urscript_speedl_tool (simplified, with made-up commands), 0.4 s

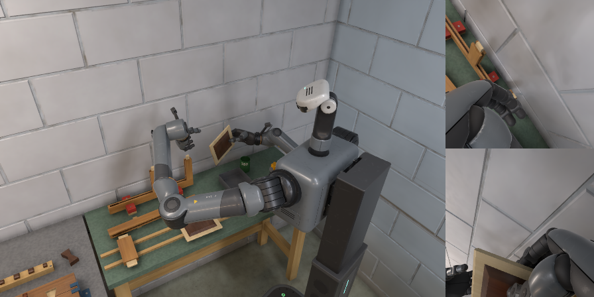R 28 883 1324, -71 -10 -70, -70 0 71, 6, tips 17 35 123, 24 57 125, 6 57 124, -14 58 120. L -130 817 1256, 59 34 73, 63 -77 -15, 49, tips 16 -14 124, 27 -80 125, 6 -80 125, -16 -80 121. Base. Camera 1180, 0 58 82, 100 0 0

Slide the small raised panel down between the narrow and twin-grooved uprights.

right: speedl(in_tool([0.000, 0.000, 0.000, 0.00, 0.00, 0.00]), a=5)
right: rq_move(255)
right: set_thumb([0.000, 0.000, 0.000])
right: set_index([0.000, 0.000, 0.000])
right: set_middle([0.000, 0.000, 0.000])
right: set_ring([0.000, 0.000, 0.000])
left: speedl(in_tool([-0.015, 0.057, 0.045, 0.23, -0.49, 0.50]), a=5)
left: rq_move(124)
left: set_thumb([0.000, 0.000, 0.000])
left: set_index([0.000, 0.000, 0.000])
left: set_middle([0.000, 0.000, 0.000])
left: set_ring([0.000, 0.000, 0.000])
set_base([0.000, 0.000, 0.000])
